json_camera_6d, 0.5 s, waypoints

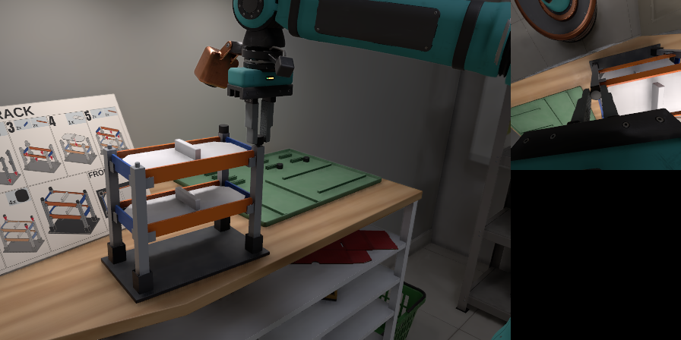R 6 -62 802, -4 94 33, -79 17 -59, 19. Camera 446, 4 -94 -33
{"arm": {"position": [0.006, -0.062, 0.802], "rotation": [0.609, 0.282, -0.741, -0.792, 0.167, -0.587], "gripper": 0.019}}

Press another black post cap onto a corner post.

{"arm": {"position": [0.005, -0.041, 0.809], "rotation": [0.609, 0.284, -0.741, -0.792, 0.166, -0.587], "gripper": 0.000}}
